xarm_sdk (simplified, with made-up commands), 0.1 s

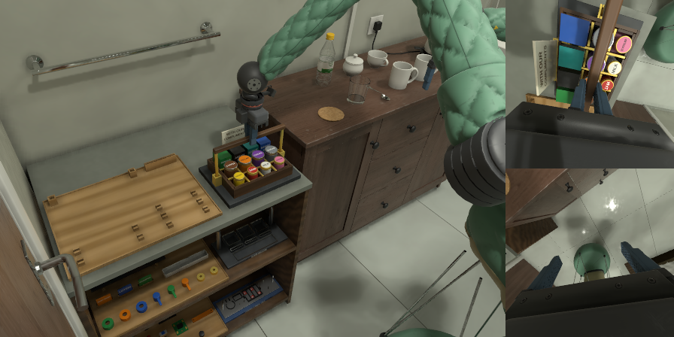R 631 -116 1018, 0 0 -100, 0 -100 0, 110. L 646 515 891, 0 1 -100, -95 -31 0, 15. Base. Camera -303 789 1609, 73 -22 -65, -26 -96 3
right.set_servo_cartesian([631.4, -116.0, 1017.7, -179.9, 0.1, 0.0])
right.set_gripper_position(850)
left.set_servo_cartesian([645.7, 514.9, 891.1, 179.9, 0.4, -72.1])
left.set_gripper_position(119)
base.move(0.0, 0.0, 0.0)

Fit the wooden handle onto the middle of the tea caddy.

right.set_servo_cartesian([631.5, -116.0, 1017.6, -179.9, 0.1, 0.0])
left.set_servo_cartesian([646.1, 514.8, 891.2, 179.9, 0.5, -72.1])
left.set_gripper_position(204)
